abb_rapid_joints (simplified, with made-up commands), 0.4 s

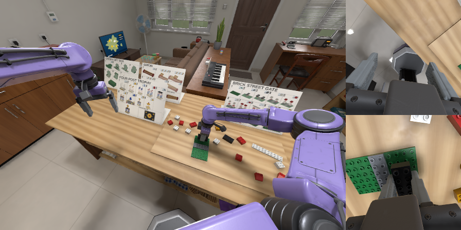R joints 108 59 52 103 -64 -79 4, 489 -309 61, 0 0 -100, 85 -53 0, 31. L joints 149 8 21 77 9 -90 45, 560 178 335, 0 0 -100, 0 -100 0, 94. Torso joints 711. Base. Camera 129 -21 670, 69 -18 -70, -25 -97 0
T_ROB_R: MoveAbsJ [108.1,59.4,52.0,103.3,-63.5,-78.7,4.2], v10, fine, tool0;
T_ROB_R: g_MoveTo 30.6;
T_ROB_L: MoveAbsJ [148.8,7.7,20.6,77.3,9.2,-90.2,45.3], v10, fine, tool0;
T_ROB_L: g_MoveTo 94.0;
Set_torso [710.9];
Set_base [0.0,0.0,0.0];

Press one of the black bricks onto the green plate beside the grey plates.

T_ROB_R: MoveAbsJ [105.9,58.3,51.5,102.1,-65.4,-75.8,3.3], v40, fine, tool0;
T_ROB_R: g_MoveTo 0.4;
T_ROB_L: MoveAbsJ [148.7,7.7,20.6,77.2,9.2,-90.2,45.3], v10, fine, tool0;
